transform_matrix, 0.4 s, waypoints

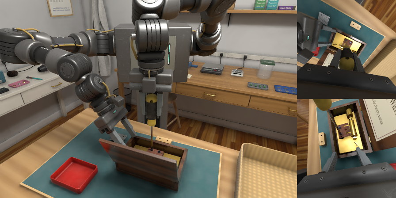R 525 -85 82, 21 53 -82, 93 -36 0, 59. L 546 -6 210, 0 1 -100, 16 99 1, 33. Camera 1002 -7 488, -88 -2 -47, -1 100 -1
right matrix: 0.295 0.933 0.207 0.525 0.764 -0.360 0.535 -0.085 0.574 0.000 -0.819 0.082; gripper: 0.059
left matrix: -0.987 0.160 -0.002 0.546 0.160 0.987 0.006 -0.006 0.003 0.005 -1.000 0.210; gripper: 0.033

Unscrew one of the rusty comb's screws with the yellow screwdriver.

right matrix: 0.296 0.933 0.204 0.525 0.767 -0.360 0.531 -0.085 0.569 -0.001 -0.822 0.077; gripper: 0.060
left matrix: -0.684 -0.730 0.001 0.546 -0.730 0.684 0.003 -0.004 -0.003 0.001 -1.000 0.208; gripper: 0.000
